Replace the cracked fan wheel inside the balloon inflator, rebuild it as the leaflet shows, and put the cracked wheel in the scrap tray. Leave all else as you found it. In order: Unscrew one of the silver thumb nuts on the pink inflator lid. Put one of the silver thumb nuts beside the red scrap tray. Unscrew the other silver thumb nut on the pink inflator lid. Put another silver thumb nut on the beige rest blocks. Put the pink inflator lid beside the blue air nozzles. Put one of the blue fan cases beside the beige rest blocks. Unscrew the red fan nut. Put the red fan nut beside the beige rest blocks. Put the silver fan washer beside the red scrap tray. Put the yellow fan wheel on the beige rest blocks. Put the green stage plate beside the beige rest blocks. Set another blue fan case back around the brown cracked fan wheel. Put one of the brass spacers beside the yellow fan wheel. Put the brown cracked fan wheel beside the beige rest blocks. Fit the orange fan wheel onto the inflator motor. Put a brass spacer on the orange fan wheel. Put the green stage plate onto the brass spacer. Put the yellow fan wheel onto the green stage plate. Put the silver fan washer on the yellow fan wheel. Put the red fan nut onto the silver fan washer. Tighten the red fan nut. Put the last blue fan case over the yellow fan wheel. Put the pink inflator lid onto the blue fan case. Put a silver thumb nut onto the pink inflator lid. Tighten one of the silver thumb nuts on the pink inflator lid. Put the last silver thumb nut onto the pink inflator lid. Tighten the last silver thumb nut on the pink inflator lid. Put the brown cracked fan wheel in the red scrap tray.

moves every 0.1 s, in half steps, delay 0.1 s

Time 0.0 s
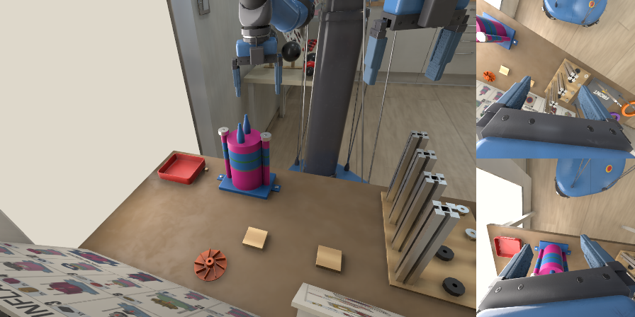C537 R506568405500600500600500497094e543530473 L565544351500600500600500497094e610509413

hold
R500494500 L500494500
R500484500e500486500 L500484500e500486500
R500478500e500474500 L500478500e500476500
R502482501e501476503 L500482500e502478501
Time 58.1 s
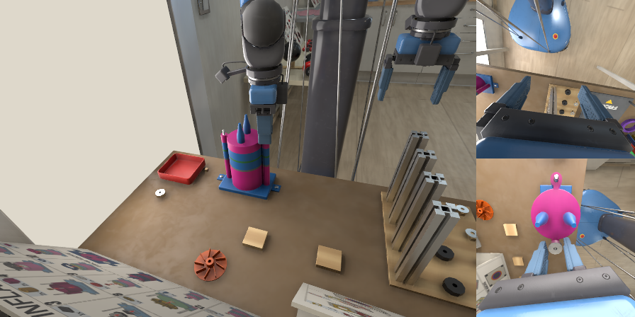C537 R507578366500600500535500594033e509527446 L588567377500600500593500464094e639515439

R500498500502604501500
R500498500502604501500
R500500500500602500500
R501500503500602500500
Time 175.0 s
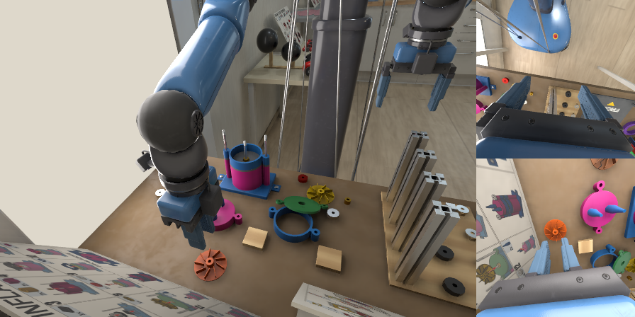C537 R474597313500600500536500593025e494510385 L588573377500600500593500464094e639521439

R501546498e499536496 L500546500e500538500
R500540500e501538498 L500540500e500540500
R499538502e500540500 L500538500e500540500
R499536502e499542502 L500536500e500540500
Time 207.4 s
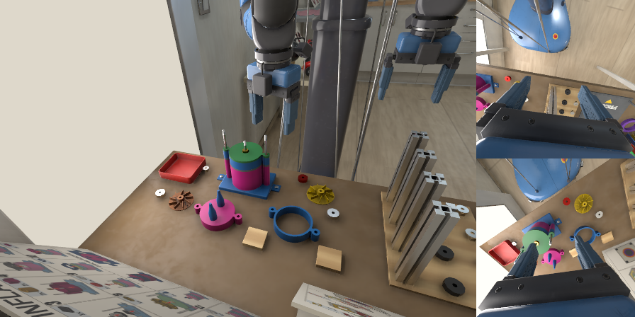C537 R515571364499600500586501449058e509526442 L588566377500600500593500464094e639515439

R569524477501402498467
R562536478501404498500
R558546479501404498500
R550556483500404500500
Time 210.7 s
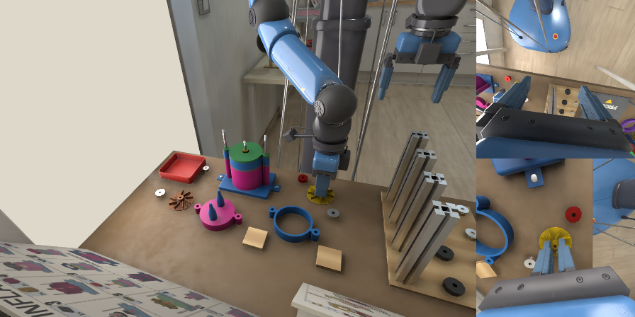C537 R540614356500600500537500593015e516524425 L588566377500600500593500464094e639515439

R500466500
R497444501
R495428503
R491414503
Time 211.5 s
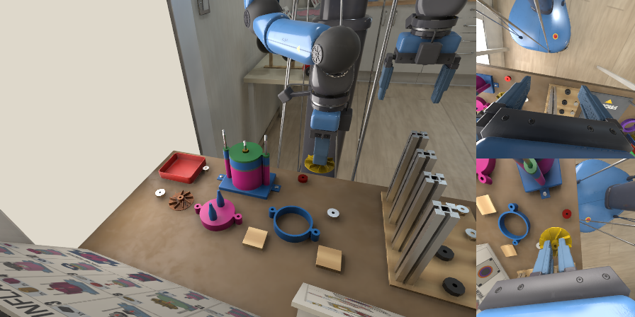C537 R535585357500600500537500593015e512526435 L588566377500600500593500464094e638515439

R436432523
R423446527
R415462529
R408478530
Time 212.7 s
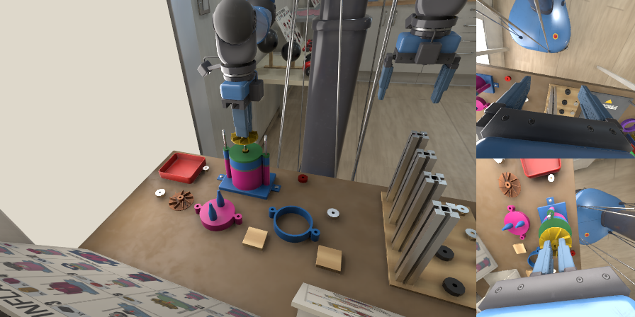C537 R495578371500600500537499593015e511526449 L588566377500600500593500464094e639515439

hold
hold
hold
R500502500
R501504498
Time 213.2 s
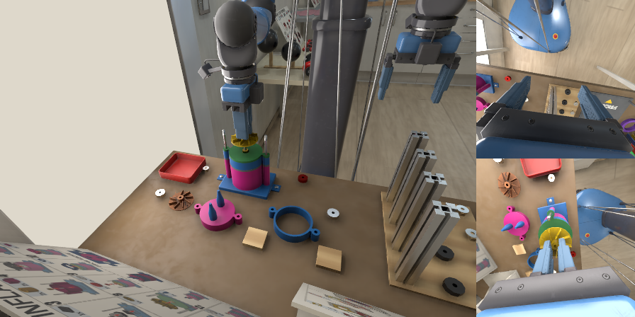C537 R495579371500600500537500593015e511526449 L588566377500600500593500464094e639515439

R500504500
R500504500
R500506500499498502500
R502506501501498504500
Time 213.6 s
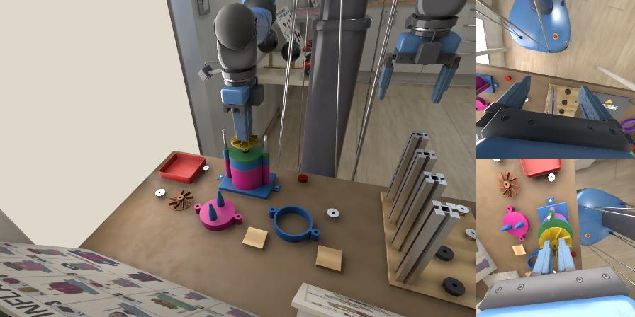C537 R495580371500600500536500593015e511526449 L588566377500600500593500464094e639515439

R503506499502500507500
R503508499503500509500
R503508499504500508500
R503510499
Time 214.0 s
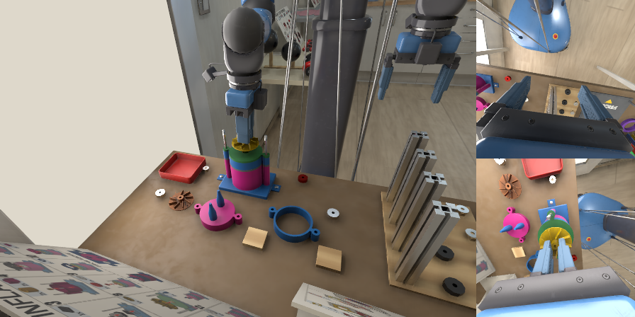C537 R496582371494600502536500593015e510526448 L588566377500600500593500464094e639515439

R500512500
R497510501497500495500
R497508501495500490500
R497508501495500490500
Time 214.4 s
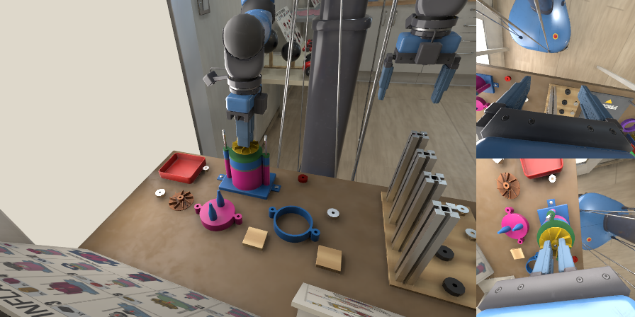C537 R496584371497600501536500593015e510526449 L588566377500600500593500464094e639515439

R497510501
R499510502
R500508500501500498510
hold
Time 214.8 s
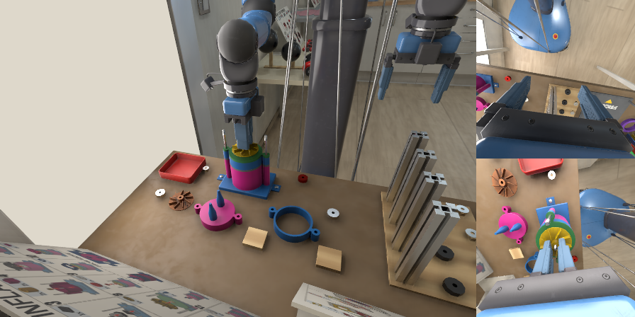C537 R495586371500600500536500593015e511526449 L588566377500600500593500464094e639515439

R500502500
hold
hold
hold
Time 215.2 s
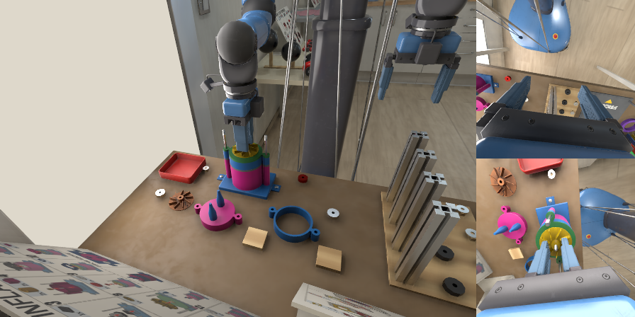C537 R495586371500600500536500593025e511526449 L588566377500600500593500464094e639515439

hold
R500500500
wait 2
R500494500
R500486500
R500476500
R497468501500500500504
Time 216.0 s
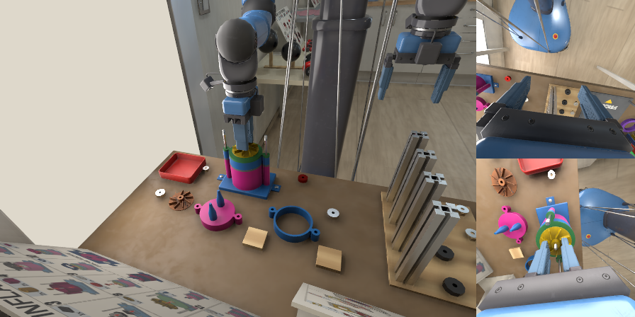C537 R495584371500600500536500593025e511526449 L588566377500600500593500464094e639515439

R484454509
R466446520
R441458533
R420482543500500500504
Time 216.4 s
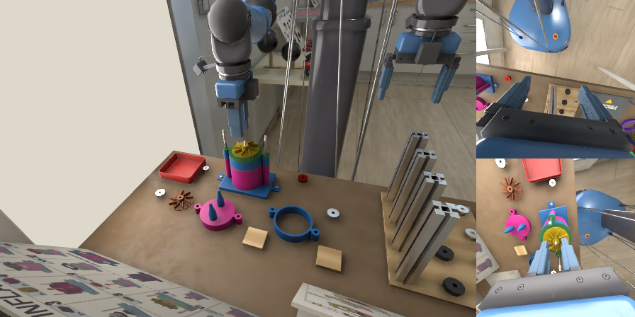C537 R490574374500600500536500593029e512526450 L588566377500600500593500464094e639515439

R417520546500500500497
R425552542501500503500
R441576533
R456592523501500503507
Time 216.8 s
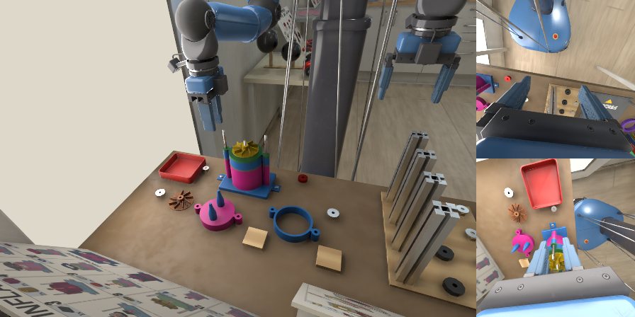C537 R472583384501600500536500593029e515526451 L588566377500600500593500464094e639515439

R470600515
R480600508
R490588505
R497572503
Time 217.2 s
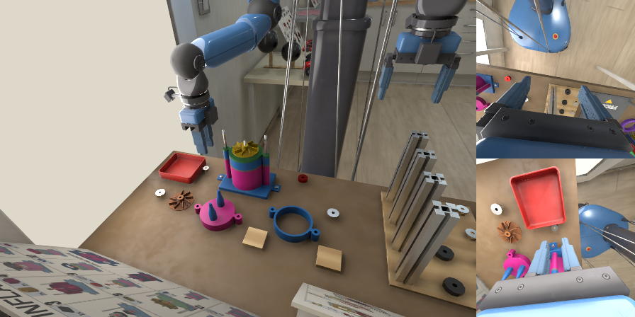C537 R467602386500600500536499593026e513526448 L588566377500600500593500464094e639515439

R500550500
R500528500
R500512500
hold
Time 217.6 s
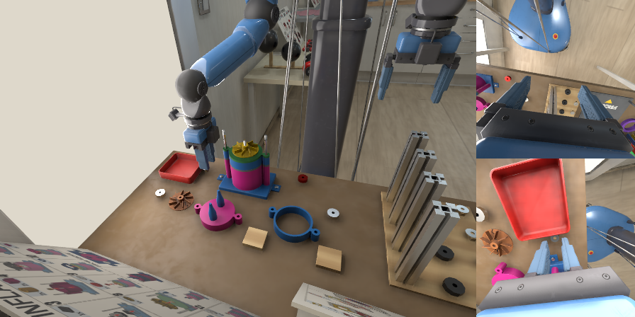C537 R467611386500600500536500593026e512526446 L588566377500600500593500464094e639515439

hold
hold
hold
R500508500
R500518500
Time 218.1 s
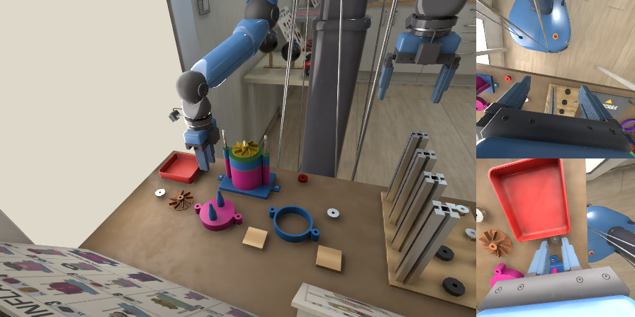C537 R467612386500600500536500593026e512526446 L588566377500600500593500464094e639515439

R500518500
R500510500
R500504500
hold
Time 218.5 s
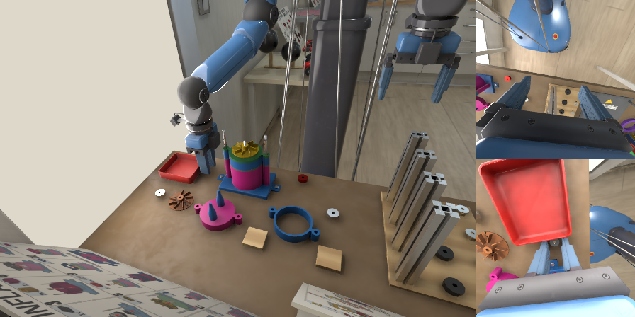C537 R467615386500600500536500593026e511526445 L588566377500600500593500464094e639515439

hold
R500500500500500500488
hold
hold
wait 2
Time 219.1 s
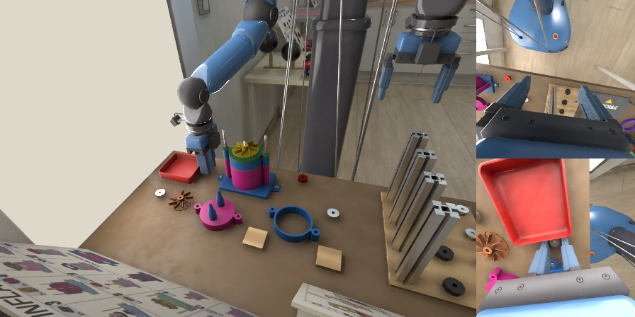C537 R467615386500600500536500593017e511526445 L588566377500600500593500464094e639515439

hold
hold
R500500500500500500496
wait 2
R500492500
R500482500
R500472500
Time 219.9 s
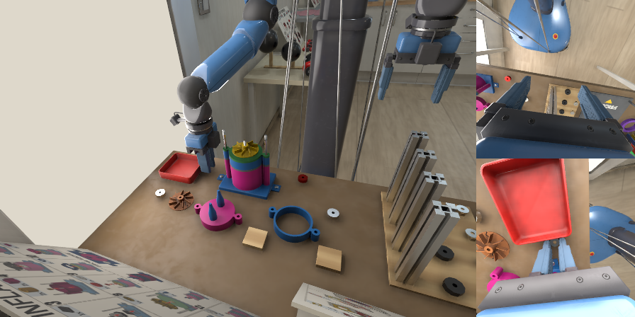C537 R467613386500600500536500593017e512526446 L588566377500600500593500464094e639515439

R500462500
R502440501
R507418498
R513404494
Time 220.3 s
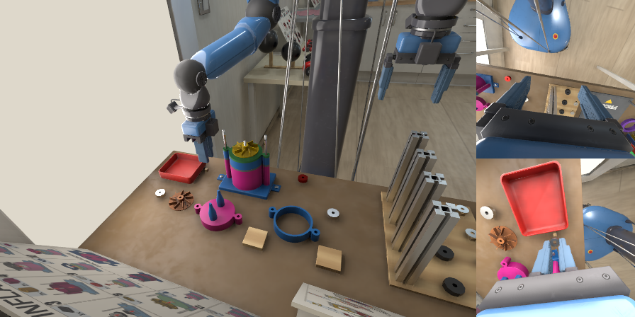C537 R467600386499600500536500593017e514526449 L588566377500600500593500464094e639515439

R520400490
R534402482
R549408474
R564428466
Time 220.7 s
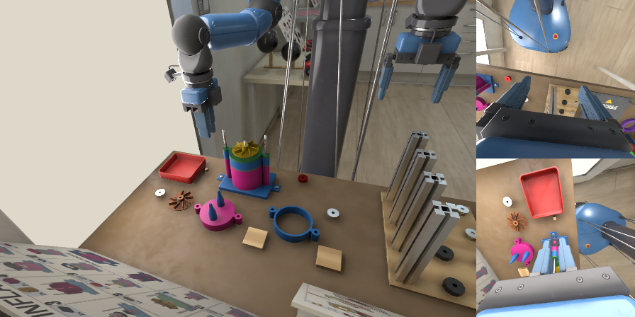C537 R474578382499600500536500593017e514526451 L588566377500600500593500464094e639515439

R577450458
R585482453
R585512453
R564536466499500497500
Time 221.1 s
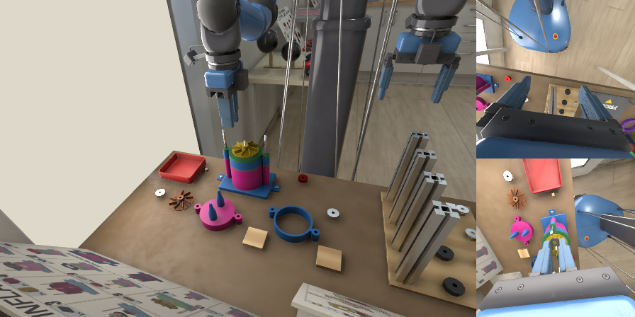C537 R492574373499600501536500593017e511526449 L588566377500600500593500464094e639515439

R536548480
R516538491
R506520496
hold
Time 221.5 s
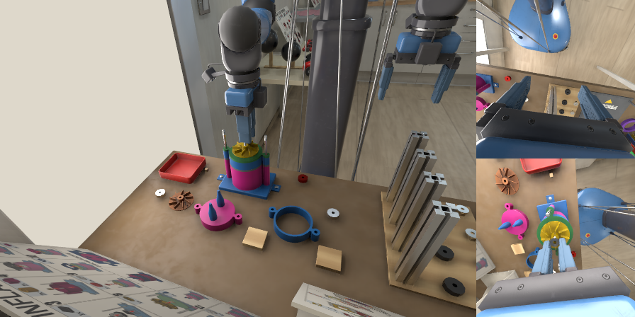C537 R497581370500600500536500593017e510526449 L588566377500600500593500464094e639515439

R500502500
hold
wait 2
R500502500
R500504500
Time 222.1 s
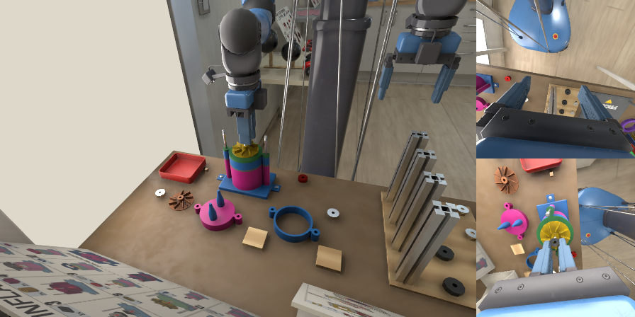C537 R497582370500600500536500593017e510526449 L588566377500600500593500464094e639515439

R500506500
R500508500
R500510500
R500512500
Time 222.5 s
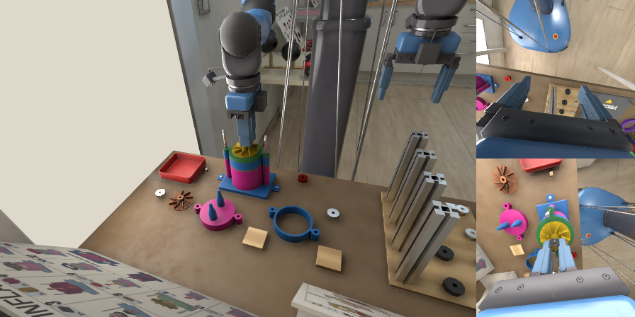C537 R497583370500600500536500593017e510526449 L588566377500600500593500464094e639515439

R500512500
R500510500500500500514
R500504500500500500509
hold
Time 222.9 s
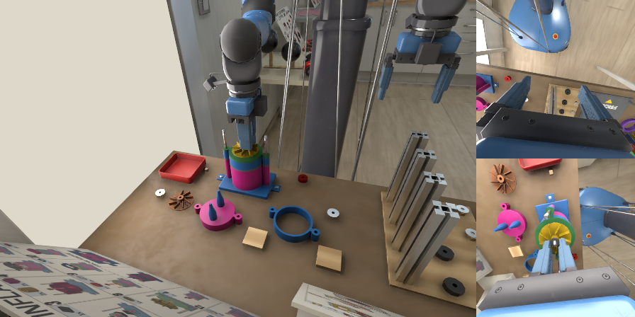C537 R497586370500600500536500593017e510526449 L588566377500600500593500464094e639515439

hold
hold
hold
hold
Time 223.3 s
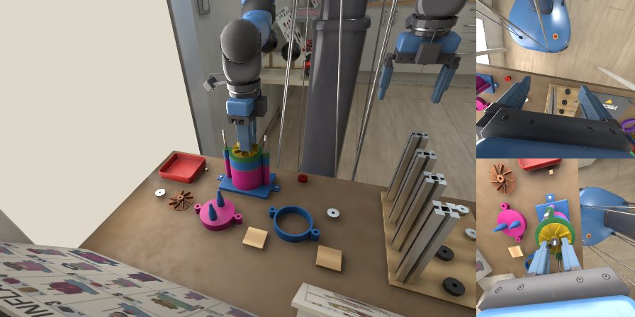C537 R497586370500600500536500593026e510526449 L588566377500600500593500464094e639515439

hold
R500482500
R504464501500500500508
R519450500
R540446501
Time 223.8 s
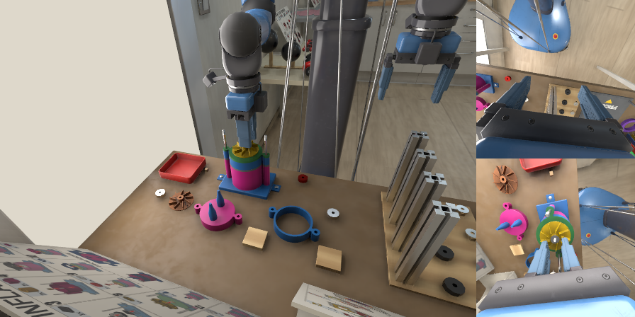C537 R498580370500600500536500593026e510526449 L588566377500600500593500464094e639515439

R566460499
R587484497
R594512497
R587538497
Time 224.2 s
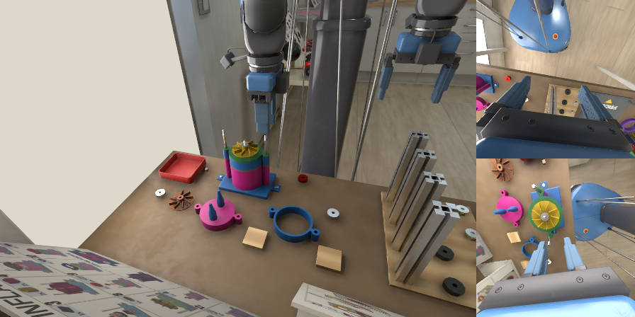C537 R513574370499600500536501593034e509526449 L588566377500600500593500464094e639515439

R572564499
R557580500
R542590499
R530594499
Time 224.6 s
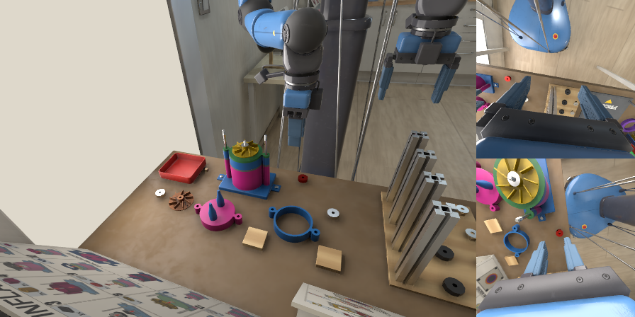C537 R528588370499600500536500593034e508526446 L588566377500600500593500464094e639515439

R519592500
R510582501
R504560501
R500538500
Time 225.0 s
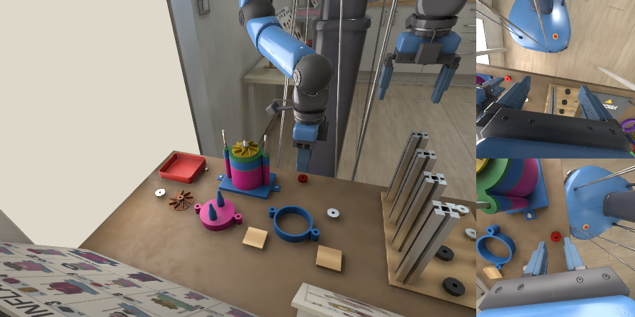C537 R532607370500600500536500593034e509526443 L588566377500600500593500464094e639515439

R500518500
hold
R500500500
hold
hold
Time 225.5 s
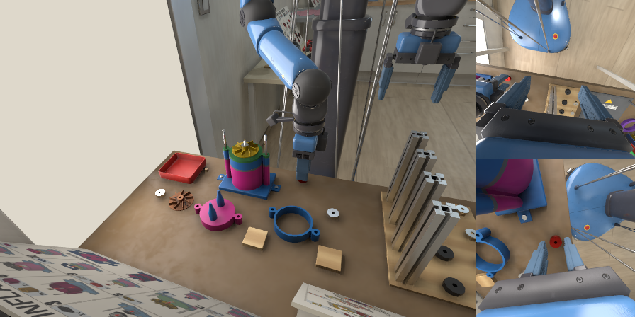C537 R532611370500600500536500593034e510526442 L588566377500600500593500464094e639515439

R500516500
R500528500
R500526500
R500518500
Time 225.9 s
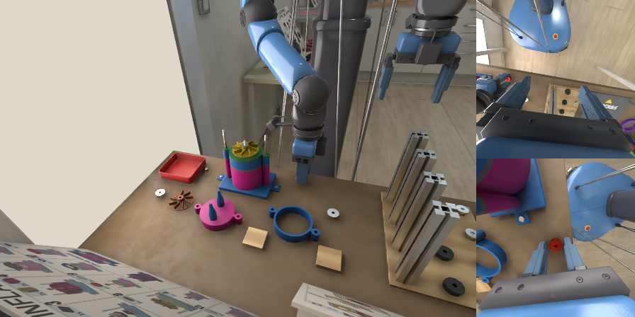C537 R532615370500600500536500593034e510526440 L588566377500600500593500464094e639515439

hold
hold
R500500500500500500486
hold
hold
